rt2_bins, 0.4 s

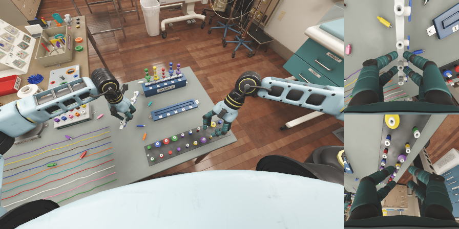R 300 -212 117, -24 36 -90, -84 -55 1, 26, tips 19 -21 131, 19 21 131, -19 21 131, -19 -21 131. L 444 150 86, 0 1 -100, -39 -92 -1, 8, tips 19 10 130, 19 -14 131, -19 -14 130, -19 11 130. Base. Head -10 60. Camera 119 -12 609, 49 -9 -87, -17 -99 0

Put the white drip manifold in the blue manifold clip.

0 128 128 128 128 128 128 194 128 128 128 128 128 128 128 128 128 128 128 128 132 75 128 127 129 73 255 128 127 127 128 130 126 128 130 127 128 125 127 128 128 128 128 128
